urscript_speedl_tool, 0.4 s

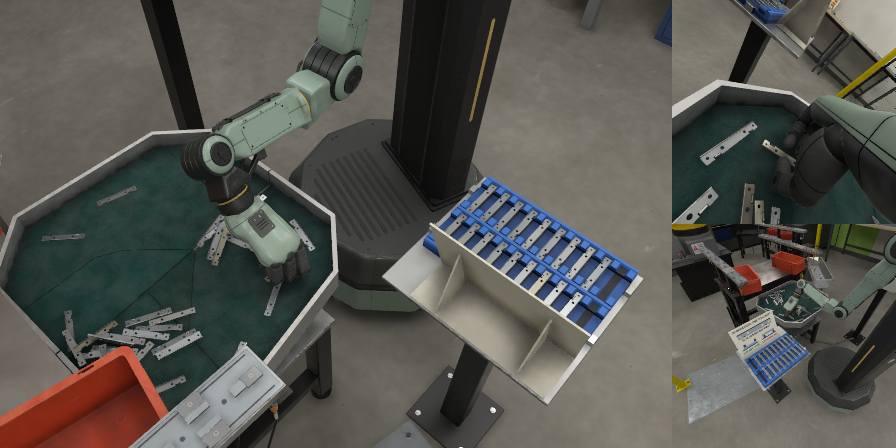R -108 1013 622, 2 100 -2, 74 -3 -67, 5, tips 22 39 128, 24 74 130, 8 52 90, -13 49 80. Base. Camera 1010, -1 81 58, 100 1 0

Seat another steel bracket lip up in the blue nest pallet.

speedl(in_tool([0.000, 0.000, 0.000, 0.00, 0.00, 0.00]), a=5)
rq_move(255)
set_thumb([0.000, 0.009, 0.002])
set_index([0.001, -0.012, 0.002])
set_middle([0.000, 0.000, 0.000])
set_ring([0.000, 0.000, 0.000])
set_base([0.000, 0.000, 0.000])
